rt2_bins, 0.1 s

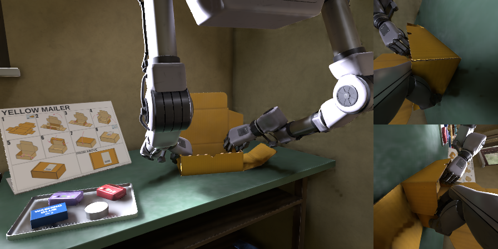R 349 -140 822, 69 -10 -71, 15 99 0, 11, tips 16 33 123, 22 60 126, 5 58 124, -12 57 121, -30 56 110. L 389 88 792, 73 2 -69, 7 99 11, 7, tips 14 -36 124, 21 -58 125, 5 -58 125, -12 -57 122, -30 -55 109. Base. Camera -532 334 1109, 94 -29 -17, -30 -95 -3

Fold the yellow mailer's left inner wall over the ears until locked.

0 123 125 138 134 140 129 218 128 130 128 128 126 128 128 127 128 128 128 128 128 127 128 128 128 128 128 128 128 255 128 128 128 128 128 128 128 128 128 128 128 128 128 128 128 128 128 128
